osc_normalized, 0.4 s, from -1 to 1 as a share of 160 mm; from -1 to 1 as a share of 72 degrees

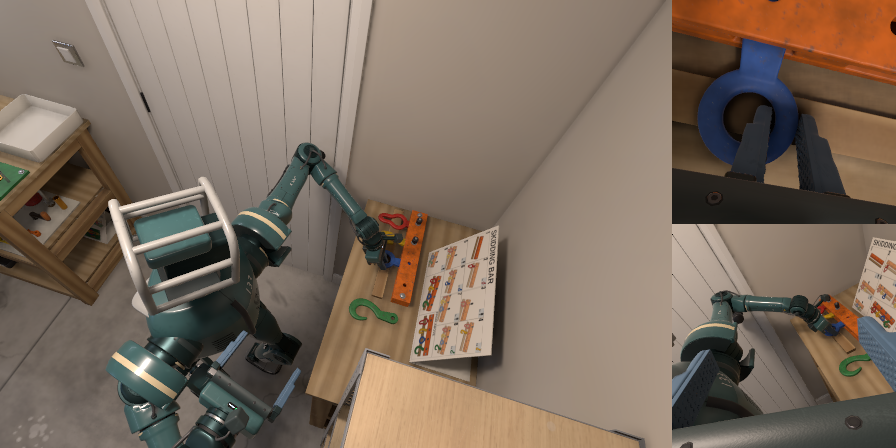R 287 -81 1345, -1 98 -20, 98 -3 -18, 110. L 358 476 879, 42 9 -90, 22 -98 0, 21. Base. Camera 440 -205 2063, -22 52 -83, 87 48 7

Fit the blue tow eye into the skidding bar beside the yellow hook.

[0.000, 0.000, 0.000, 0.000, 0.000, 0.000, -1.00, 0.059, 0.010, -0.006, 0.000, 0.000, 0.000, 1.00, -0.002, -0.001, 0.000]
